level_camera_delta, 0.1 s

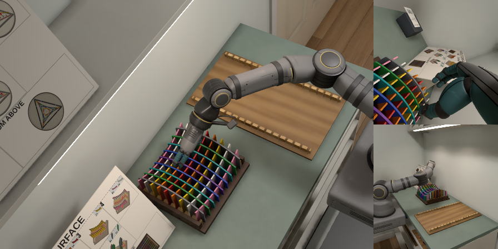R -175 1241 717, -33 94 2, -53 -16 -83, 49, tips 13 9 105, 18 71 106, 4 71 105. Base. Camera 1453, -11 83 55, 99 14 0

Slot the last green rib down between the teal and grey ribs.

R544475541499501495531t500482499i500514499m500518500 B500500500
